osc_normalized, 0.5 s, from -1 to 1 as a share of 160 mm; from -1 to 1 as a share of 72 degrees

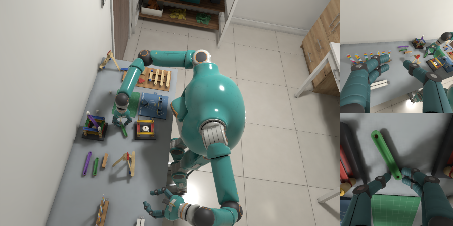R 459 -22 21, 0 0 -100, 100 4 0, 23, tips 0 -21 146, 12 20 146, -12 20 146. L 296 534 370, 73 -41 -54, -40 -91 15, 30, tips 0 24 146, 12 -23 147, -12 -23 147. Base. Camera 370 858 1421, -12 -57 -81, -99 1 14

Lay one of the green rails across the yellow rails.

[0.003, 0.003, -0.028, 0.000, 0.000, 0.000, 0.75, 0.000, 0.024, -0.004, 0.000, -0.032, 0.000, 0.000, -0.027, -0.001, 0.000, 0.000, 0.000, 0.000, 0.000, 0.000, 0.53, 0.000, 0.000, 0.000, 0.000, 0.000, 0.000, 0.000, 0.000, 0.000, 0.000, 0.000, 0.000]
